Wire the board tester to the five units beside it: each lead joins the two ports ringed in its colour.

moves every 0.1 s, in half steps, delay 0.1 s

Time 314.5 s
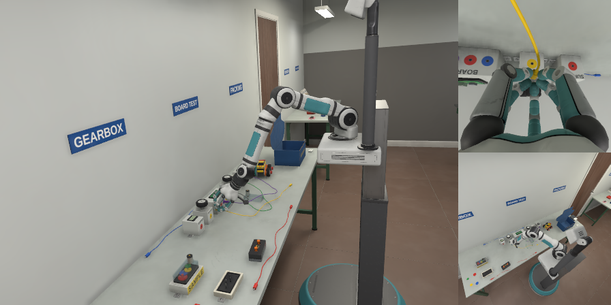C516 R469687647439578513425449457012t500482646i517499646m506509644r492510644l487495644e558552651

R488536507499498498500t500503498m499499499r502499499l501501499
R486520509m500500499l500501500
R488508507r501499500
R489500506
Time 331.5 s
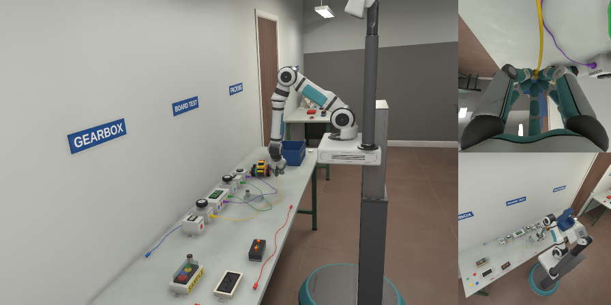C516 R559675741509577564450448569012t500483646i518499646m507510643r492511643l488496644e573527693

R453500469498464501500
R453500469498464501500
R455500470500464500500
R455502470500464500500
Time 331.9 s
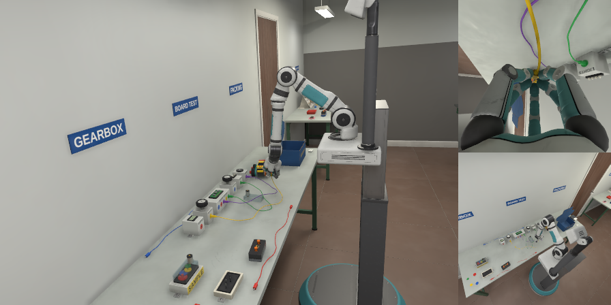C516 R547675733492577564433448553012t500483646i518499646m507510643r492511643l488496644e572527688

R455500470498464501500
R456500472498466501500
R457500473500466503500
R456500472501464502500
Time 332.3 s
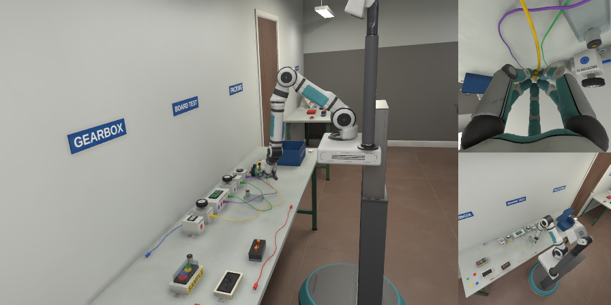C516 R536675727475577559421448534012t500483646i518499646m507510643r492511643l488496644e571527685

R455498470500464500500t500503498m500499500l501500500
R455498470498464501500r500500501
R453500471498464501500
R453500471500464500500r501499500
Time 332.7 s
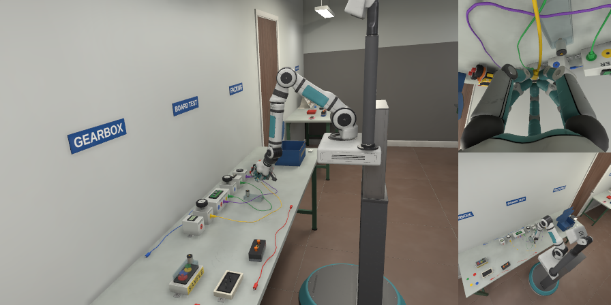C516 R525676719460577550415448511012t500483646i518499646m507509643r492511644l488496644e570528684

R450498471500464500500r501500500
R449500467498464501500l499500500
R446500466498464501500r501499500l500501500
R442500465500466500500t500504498i492497497m499498499r501498499l501501499
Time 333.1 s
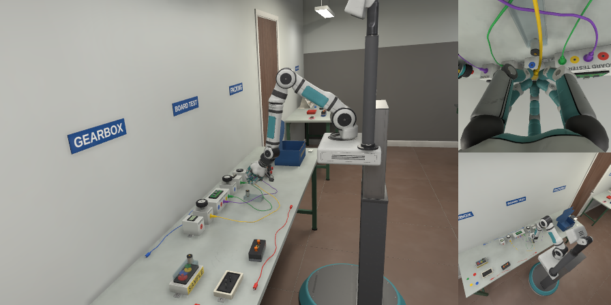C516 R513676712448577537415448487012t500483646i518499646m507509643r492511644l488496644e569529684

R437500461500466500500t500505497i491498496m498497498r502497498l503501498
R436500460498466501500t500503499i494497498m500501500r500500499l499500500
R442498465498472501500t500503498i493497497m499500500r501499499l500501500
R452498470498478501500t500504498i492497497m499499500r501498499l501501500
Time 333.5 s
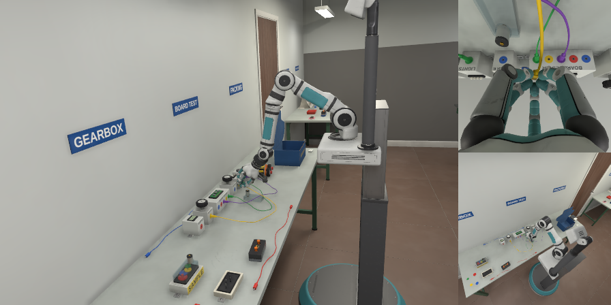C516 R498677703440577523421448466011t500483646i517499646m506509643r492510643l489496643e567532683

R464498478500484500500t500504498i493497497m500499500r501499499l501500500
R476498486500490500500t500503499i495497498m501501500r500501500l499500500
R489498493
hold
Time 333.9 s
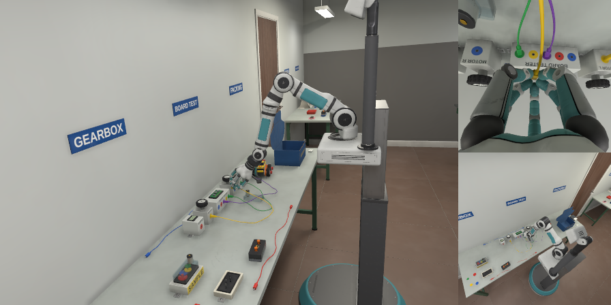C516 R491677698438577516425449458012t500483646i518499646m507509643r492511644l489496643e566533682

hold
hold
hold
R501508502
R500522503
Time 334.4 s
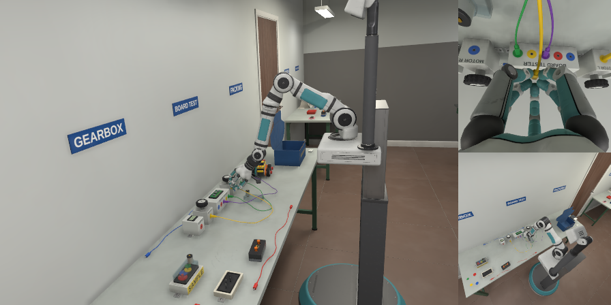C516 R490677698438577516425448458012t500483646i518499646m507509643r492511644l488496643e566534682

R499536506499498498500
R498548507497498497500
R494554508497498497500
R494554508
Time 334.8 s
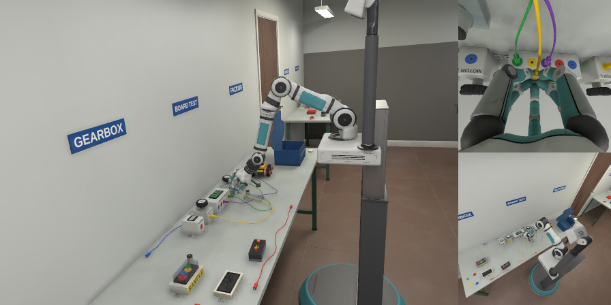C516 R489686699439578515425449458012t500483646i518499646m507509643r492511644l488496643e561543684

R491542508
R488526507
R486510509
R488502507
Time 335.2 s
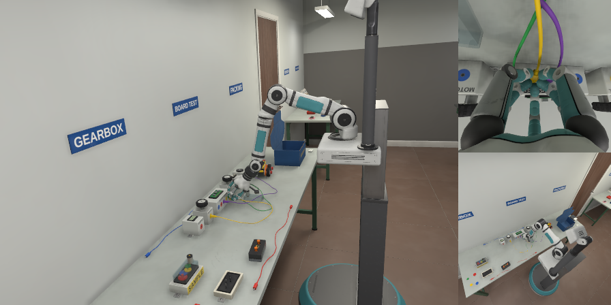C516 R487695700440578514425449458012t500483646i518499646m507509643r492511644l488496643e558550686

R491500505
R494498505
hold
Rt500504498i493497497m499499500r500499500l501500500
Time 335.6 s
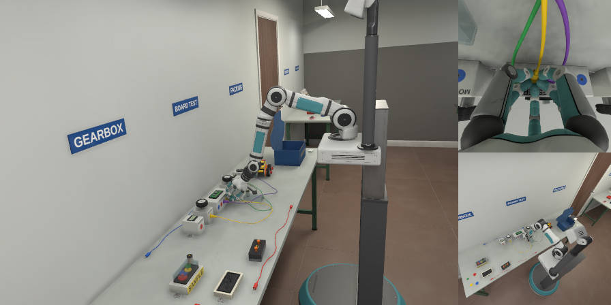C516 R484695701439578514425449458012t500483646i518499646m507509643r493511643l488496643e558550686

R500498500t500505497i492498496m498498499r501497499l503501499
R500498500499500498500t500506497i490498496m497497498r502496498l504501498
Ri489498495m497496497l504502497
Ri491498497m498498499l502501499
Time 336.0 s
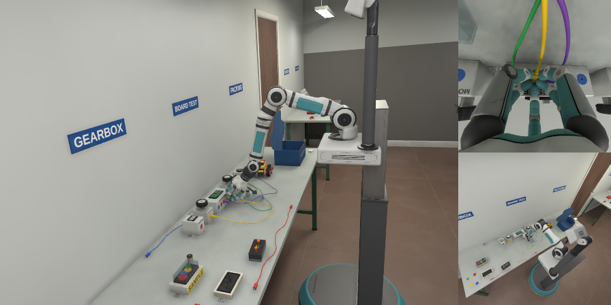C516 R484695701440579514424450458009t500484646i517500645m506508643r493509643l490496643e558550686

Rt500507496i488499494m497496497r503496497l504502497
R500498503501500504500t500511493i483500490m493492493r507491493l509504494
R498500504504500507500t500511494i483500491m494492494r506492494
R498500504505500512500t500512494i481500490m493491493r507491493l509505494
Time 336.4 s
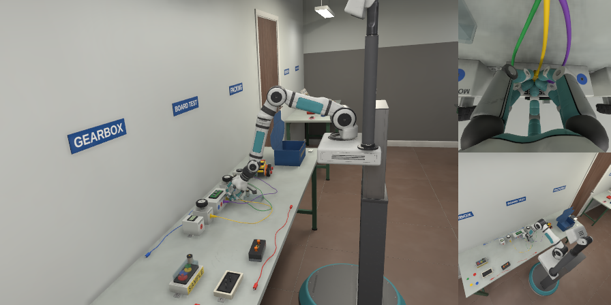C516 R484695701439578515425449458006t500485645i516501644m505506641r494508642l493496641e557551686

R495500504506500516500t500514492i479501488m491489491r508489491l510506493
R494500505508500519500t500515491i477502486m490487489r510487489l512506491
R494498505508500519500
R494498505507500518500
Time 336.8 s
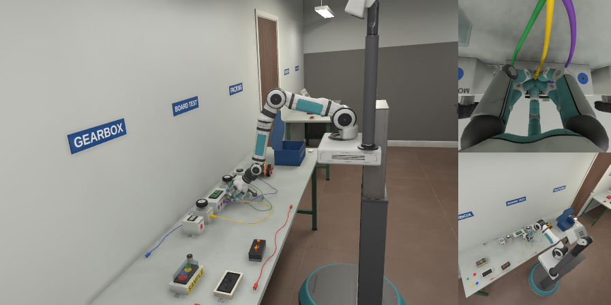C516 R484695701430570518431443455006t500485645i516501644m505506641r494507641l496496640e556555685

R492496506504502515500i478501486l510506492
R492496506503502510500
hold
hold
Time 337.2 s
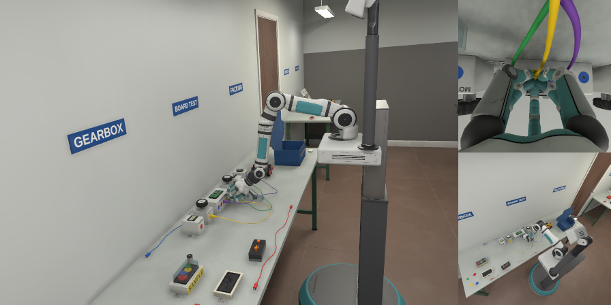C516 R484695702425563520436439453005t500485645i516501644m505506641r494507641l496496639e555557685

R494496505
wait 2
R497496503t500508495i488500494m495494495r505494495l505503496
R500496503t500501500i499500500m500499500r500499500l501500500
Rt500499500i501500500m501500500r500501500l499500500
R500498503m501501500l499500500
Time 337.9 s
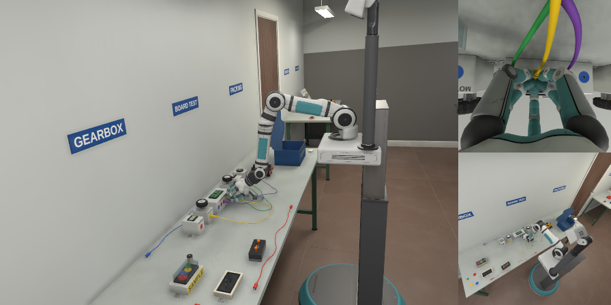C516 R484695702425563520436439453008t500484646i517501645m506506642r493508643l496496640e555557685

R506500498496508495500t500500499i499499499r501500499
R513500494492514491500t500499500i500499499m501501500r500500499l499500500
R518502490493516488500t500496499i502498499m502503500r499502499l496499500
R516506492493516488500t500496499i501499499
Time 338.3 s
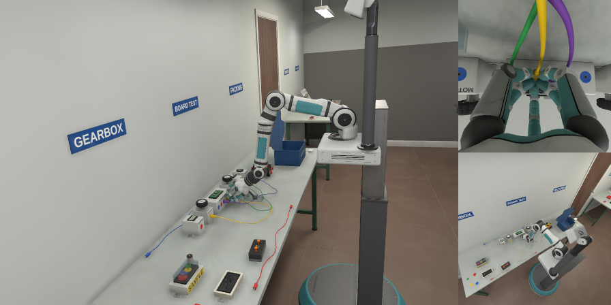C516 R485696701429567523430440460011t500482645i519501645m507507642r492509642l495495640e555555682

R510502497495510494500t500497500i501498500m503505501r498504501l493499502
R504498499499504498500t500498501i502496502m505507503r496506503l490498505
Rt500498502i502495503m505507504r496506504l489498506
Ri502495502m504506503r497505503l491499504
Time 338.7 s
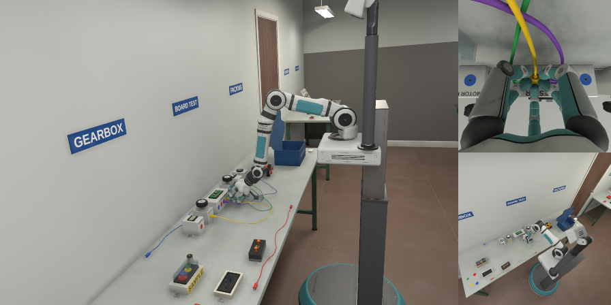C516 R487697700434571526425442466022t500478645i521497645m511514643r489514644l486494643e555554681

R501498502t500499501i502497501m502504502r498504502l494499502
Rt500499500l496500501
R503498503i501499500m501502501
hold
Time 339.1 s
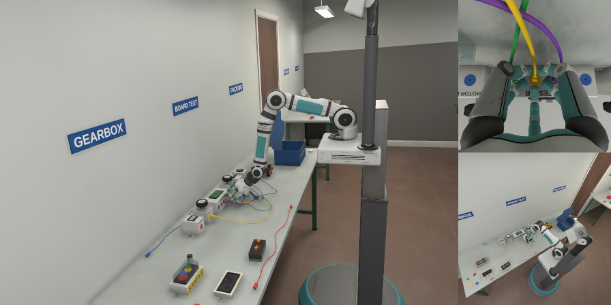C516 R486697700434571526425442466030t500476647i522494647m513518646r487519646l478493646e555554681

Rl499500501
R501498502
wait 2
Rt500503500i497501500m498498500r501498500l504501500
Rt500507500i493502500m496495500r503495500l507502500
Rt500509500i491503500m494492500r505492500l510503500
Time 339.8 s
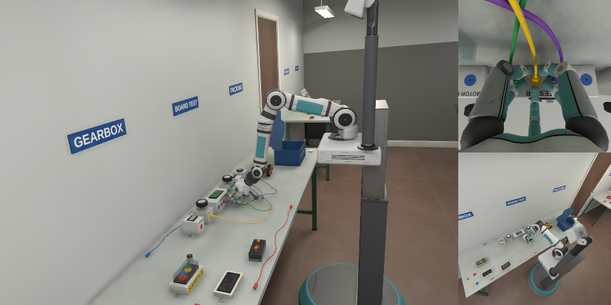C516 R486697700434571526425442466029t500478646i521493647m513518647r487518646l479493647e555554681

Rt500505500i495501500m497496500r504494500l506502499
Rt500505500i494502500m497496500r503496500l506502499
Rt500502499i496501498m498498498r501498498l503501498
Rt500505497i492502495m496494496r504495496l507502496
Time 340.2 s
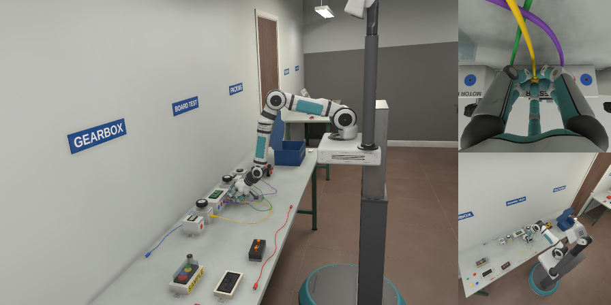C516 R487697700434571526425443466014t500485647i515496648m509512647r491512647l487496646e555554681

Rt500507497i490503495m495492496r505494496l509503496
Rm496494497
Rt500506497i489502495m495493496r505494497l508503496
R500498500t500508496i487503493m494491494r505492495l510503494
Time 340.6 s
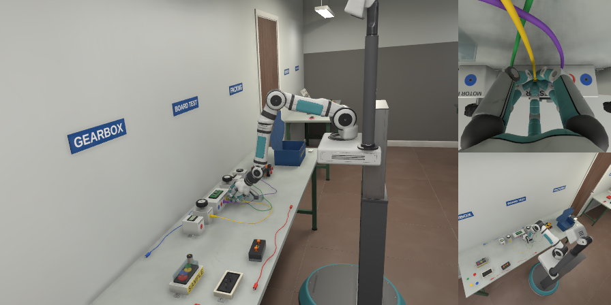C516 R487697700434571526425442466008t500487646i514497647m507510645r494509645l490497645e555554681

Rt500509495i485503492m493490493r506491494l512504493
R498498501t500510494i484504490m492489492r508489492l513505491
R495496504t500511493i482504489m491488491r509488491l515505490
R491496505t500512493m490487490
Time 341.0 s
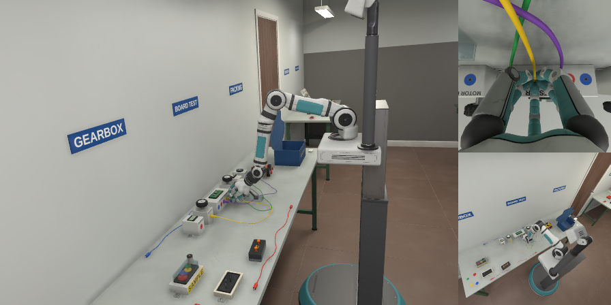C516 R486696700434571526425442466007t500488646i513498646m507509645r494508644l491496645e555554681

R486494509
R486494509
R488496507
hold
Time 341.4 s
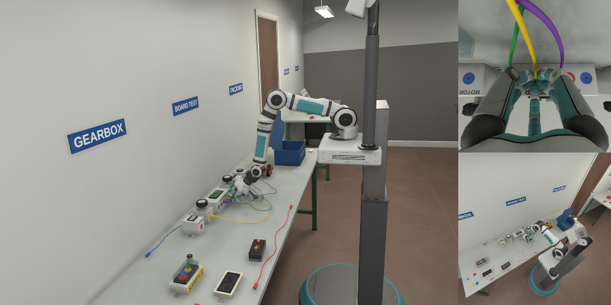C516 R486696700434571525425443466005t500488646i514498647m508508645r495507643l493495644e556554681

hold
R492500506
R495502504
R492502506
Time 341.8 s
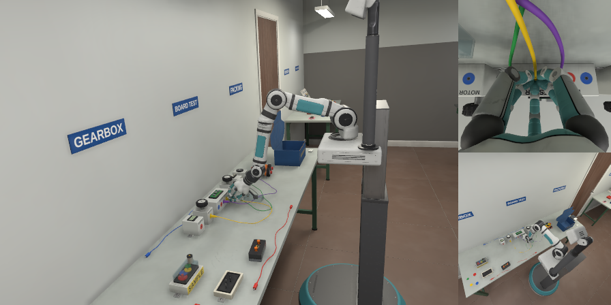C516 R486696700434571525425443466005t500488646i514497647m508508645r495507643l493495644e556554681

R486500509
R480498511
R478496511
R482496510
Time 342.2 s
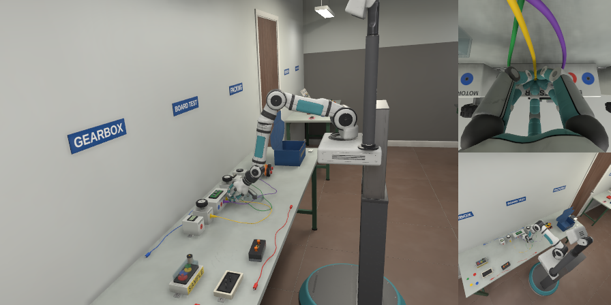C516 R485696701435571525425443466004t500488646i515497647m508507645r496506643l493494644e555554682

hold
hold
R484498508
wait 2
R494498505t500509494i483504489m491491492r505493494l510507492
R500498503t500500498i493501495m497500497r498501499l499503498
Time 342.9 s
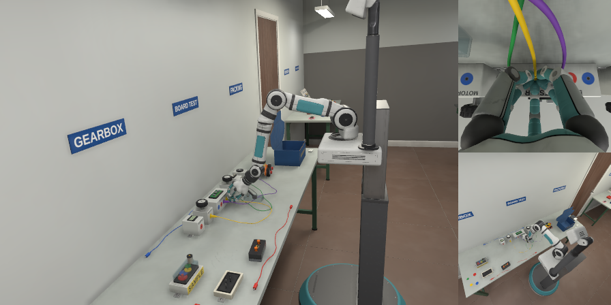C516 R485696701434571525425443466004t500488646i515497647m508507645r496506643l493494644e555554682

R501496502t500490501i506497499m505510501r491511503l487499502
R503494500t500487501i510495500m507513502r489514504l483497503
R507492499t500487502i510495501m507512503
R513490497t500494501r495507502
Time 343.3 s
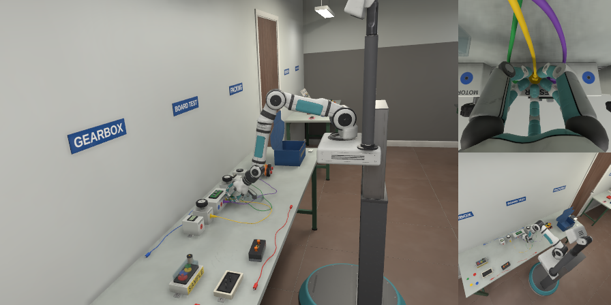C516 R485696701434571526425442466031t500475646i523493646m514518646r487517646l479492646e556554681

R512484498t500499500i502499500r497505501
R512480498m501501500r499502501
R513470497
R518456493
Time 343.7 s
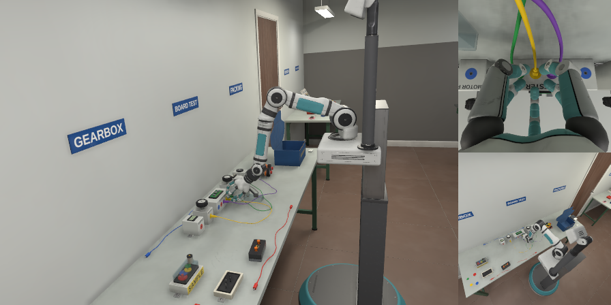C516 R487691700434571526425442466037t500474647i525492646m515521647r484522647l476492647e557549681

R533438486500506500500r500499499
R550430479499514498500
R562442472499524498500
R566460466499532498500
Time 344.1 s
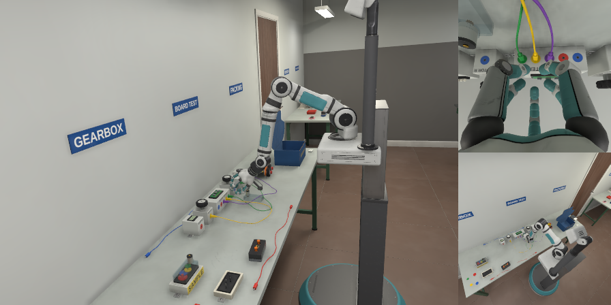C516 R497678696437571532422443475036t500474646i525492646m516521647r485521646l476492647e564535675

R564478468500536497500
R561490470500536497500
R557494471499536498500
R554496471499538498500
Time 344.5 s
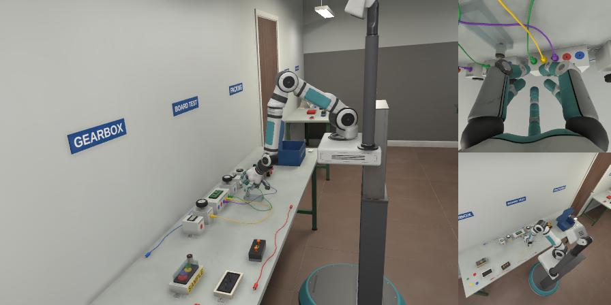C516 R511675689449572547417444497036t500474646i525492646m516521647r485521646l476492647e568531663

R552498472499538498500
R549498475499536498500
R548498476499536498500
R548498476499536498500
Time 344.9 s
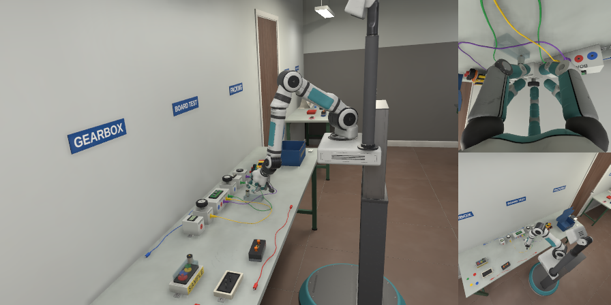C516 R522675683465573558419445521036t500474646i525492646m516521647r484521646l476492647e570530653

R548498476499538498500
R548498476497538500500
R549498478497536500500
R549496478499536498500
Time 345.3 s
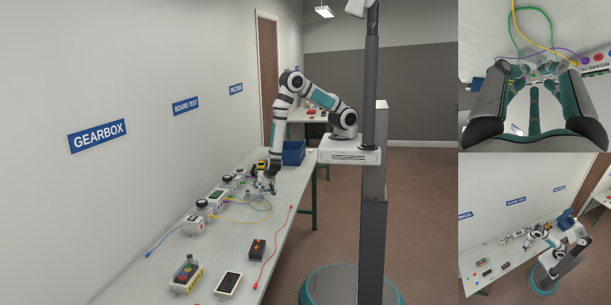C516 R533674678482574565428445543036t500474646i525492646m516521647r484521646l476492647e571530647

R549496475499538498500
R549498475497538500500
R553498477497536500500
R556498474497536500500
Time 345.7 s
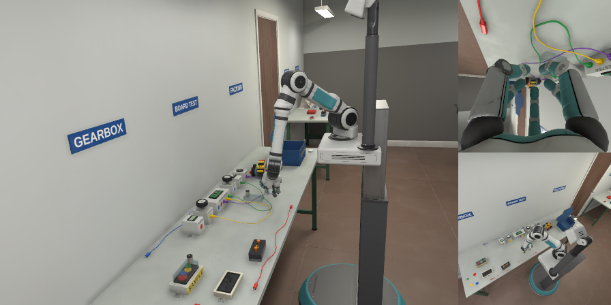C516 R544674672501575566443446562036t500474646i525492646m516521647r484521646l476492647e573530643

R560498472497536500500
R561496470497534500500
R558496473499530498500
R553496477500524500500
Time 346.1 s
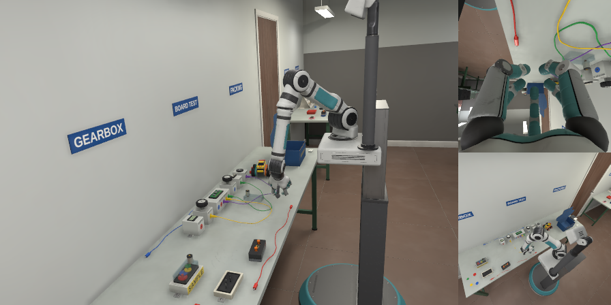C516 R557674665518576562461447575036t500474646i525492646m516521647r484521646l476492647e575529640

R540498483498518501500
R529498489497512500500
R516498494
hold
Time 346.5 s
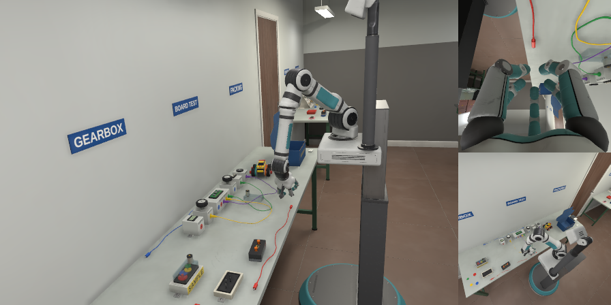C516 R564674662523577560468448579036t500474646i525492646m516521647r484521646l476492647e577528639

hold
R505510509
R510522518
R515538531
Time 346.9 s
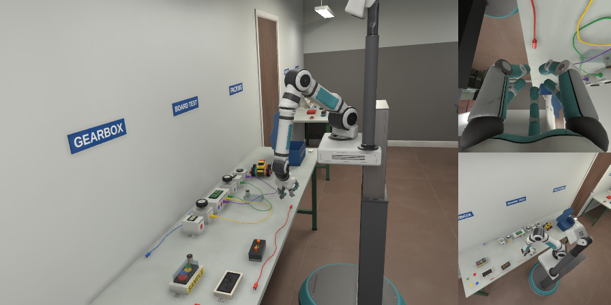C516 R565676664523577560468448579036t500474646i525492646m516521647r484521646l476492647e575530639

R517552543
R520566549
R520572549500500500500
R518564537
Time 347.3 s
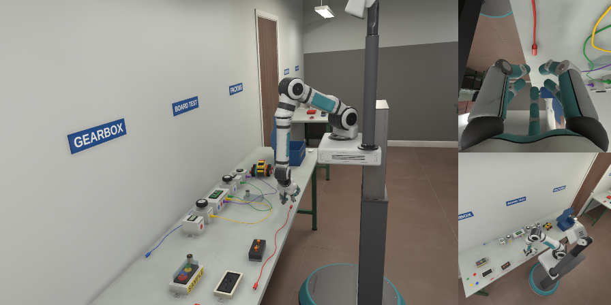C516 R568690674524576560468448579036t500474646i525492646m516521647r484521646l476492647e566541641

R512550524
R507536512501500502500
R505526506
R503518503
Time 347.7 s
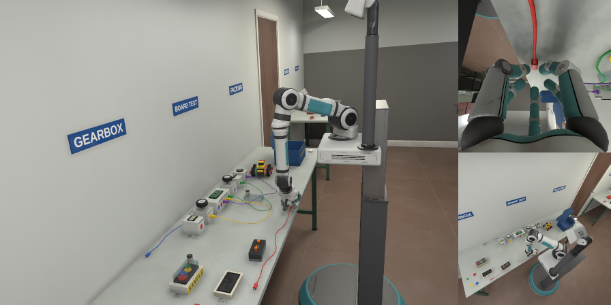C516 R570700677524576560468447579036t500474646i525492646m516521647r484521646l476492647e562550642

R501512502
hold
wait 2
R500502500t500502501i498501501m498497500r502498501l504502500
R502504499t500506501i494502501m496494500r504495501l507503500
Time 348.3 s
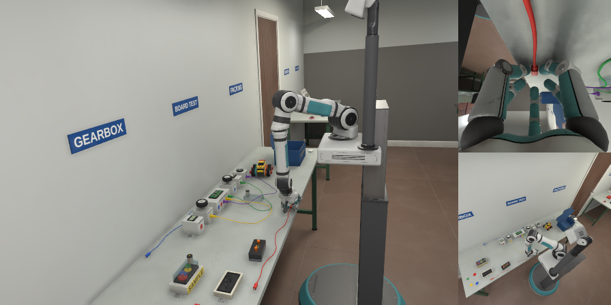C516 R570701677524576560468447579035t500475646i524492646m516521647r485521646l476492647e561552642

R502504499t500508501i492502501m494492500r506493500l505502500
R502506499t500504500i495501500m497496500r504495499l506502499
R502506499t500498500i501498500m497495500r504495500l505502500
Rt500502499i493498497m498497498r503496498l505502498
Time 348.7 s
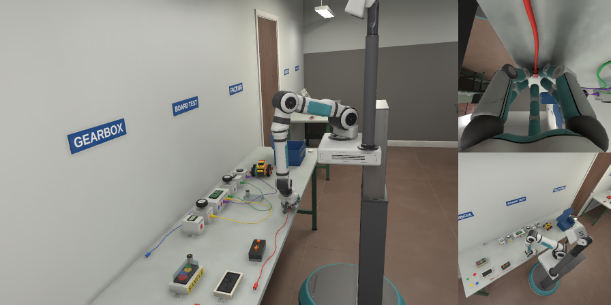C516 R570702676524576560468447579020t500483646i520497647m511515647r490515647l483494647e561553641

R500504500t500506498i488499495m495493495r505493495l508503495
Rt500509496i484500492m493491492r507491492l511503492
Rt500507496i485499493
Ri485496494m496496497r503495497l505502497
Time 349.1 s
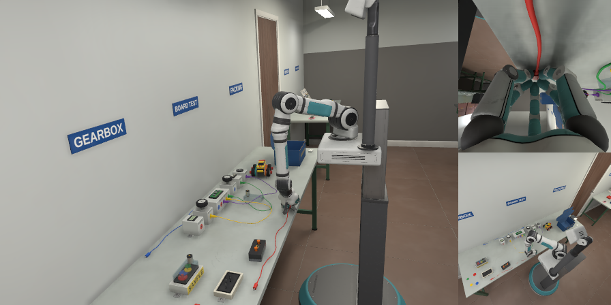C516 R569703676524576560468447579007t500486645i518500645m507508642r494508642l491496642e561554641

Rt500502499i490494496m499500500r500499500l500501500
Rt500501499i492494497m500502501r499501501l498501501
R501490502t500501500i493493498m501503502r499502502l497501502
R498482501i491494496m500501500r500501500l500501500
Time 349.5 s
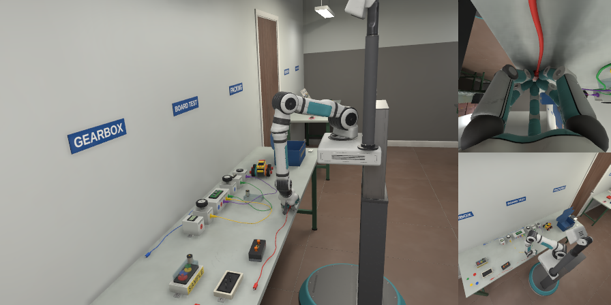C516 R569703676524576560468447579009t500485645i518499646m507509643r493509643l489496643e561553641

R497468503i492495497m500501500r500501500l499500500
R491454502i494498498
R486432501500494500500
R478414502500488500500
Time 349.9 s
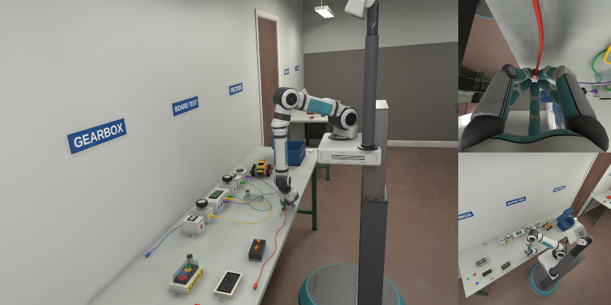C516 R567694676523576560468448579013t500483647i518498646m508510643r493510644l488496643e565543643

R466416502500478500500
R456432503500468500500t500505497i492498497m499499499r501499499l502501499
R449452504500464500500t500506497i491499496m498498499r502497498l503501499
R443468503500464500500t500506496i490499495m497497498r502496498l504502498
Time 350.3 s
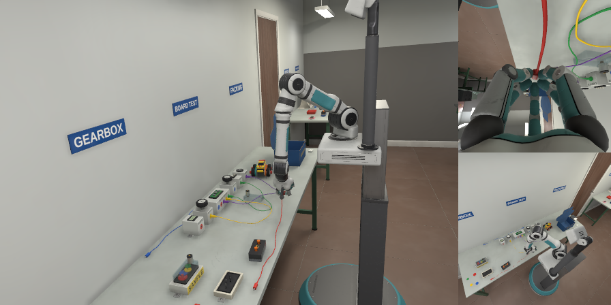C516 R558678677511577563453448571012t500483646i517499646m508510643r493510643l488496643e573530646

R443482503502464499500t500503499i494497498m500500501r500500501l499500501
R444492505501464502500
R447498505501464502500
R450500505500464500500t500504498r501499499l500501500
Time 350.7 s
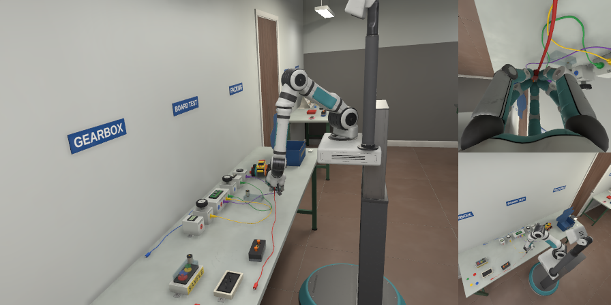C516 R545675677493576564435448555012t500483646i517500646m507510644r493510644l488496644e573528647

R451500504500464500500t500503498r500500499
R451500504498464501500
R451500504498464501500
R453498505501464502500t500504498i493497497m499499499r501499499l501501499
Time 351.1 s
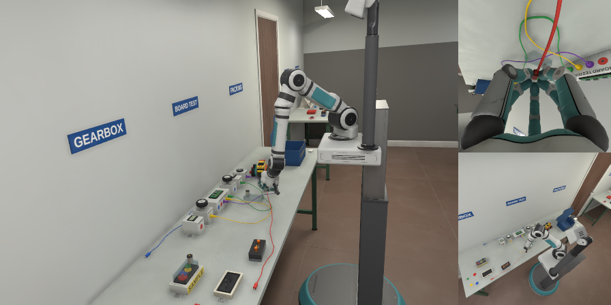C516 R532675678476577560422448536012t500483646i517500646m507510644r492510644l488496644e572529650

R453500505501464502500i494497498m500500499l500500499
R451500504498464501500i493497497m499499499l501501499
R450498505498464501500i494497498
R450498505500464500500
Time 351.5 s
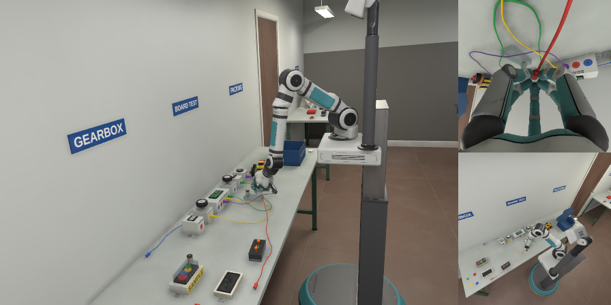C516 R520676678461577551416448513012t500483646i517500645m507510643r493510643l489496643e570529654

R450500505500462500500t500503498m501500500l499500500
R447500505498462501500
R444498507500464503500t500504498i493497498m499499500l501500500
R441498507501464502500t500505498i492498497m498498499r502498499l503501499
